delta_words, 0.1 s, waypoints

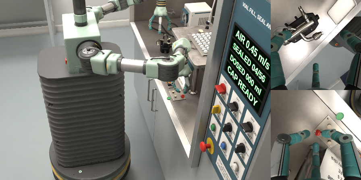R 266 1033 1314, 10 96 -25, -37 27 89, 32, tips 0 -24 146, 21 12 146, -21 12 147. L 169 948 1834, -2 97 -24, -7 -24 -97, 121, tips 0 68 147, 59 -34 147, -59 -34 147. Base. Camera 1093, 1 62 78, 100 -1 0

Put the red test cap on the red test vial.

R right 5 down 4 near 3 tipaway 0 open 1t500500500i500500500m500500499 L away 1 tipaway 1t500500499i501500500m500500500 B500500499
